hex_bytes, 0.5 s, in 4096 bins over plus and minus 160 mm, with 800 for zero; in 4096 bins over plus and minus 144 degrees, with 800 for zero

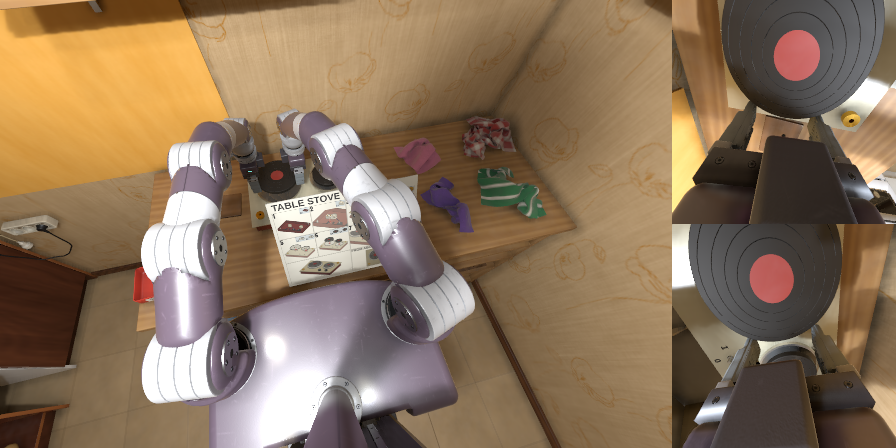R -133 716 594, -4 100 8, -23 -9 97, 75. L -278 717 558, -5 100 4, 24 5 -97, 75. Base. Camera 828, 0 88 47, 100 0 0

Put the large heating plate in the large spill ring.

80F8008588028037FF36A7E580385A800800800376800800800
